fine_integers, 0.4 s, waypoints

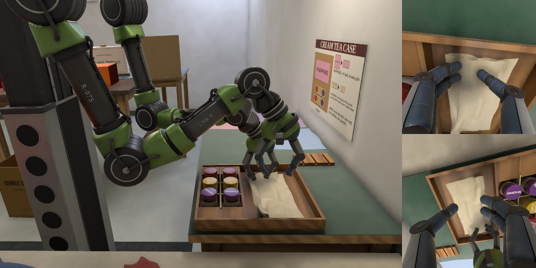R 546 -141 140, 0 -1 -100, -99 11 0, 38, tips 0 -28 146, 12 28 147, -12 27 147. L 527 43 23, 1 -1 -100, 100 3 1, 25, tips 0 22 145, 12 -20 146, -12 -20 146. Base. Camera 411 -785 487, -8 93 -35, 100 7 -5
54622,-14111,14021,20936,-23362,56,3815,0,-2790,14572,1151,2751,14702,-1152,2719,14691,52668,4280,2337,21859,22421,-1,2521,0,2208,14547,1151,-2029,14627,-1151,-2019,14640,0,0,0

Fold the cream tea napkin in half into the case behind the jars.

55086,-14201,9069,21393,-22999,126,1372,0,-1551,14471,1152,1587,14607,-1152,1593,14594,52593,4404,1995,21873,22430,-12,2684,0,2185,14555,1152,-2329,14828,-1151,-2119,14740,-2,5,0
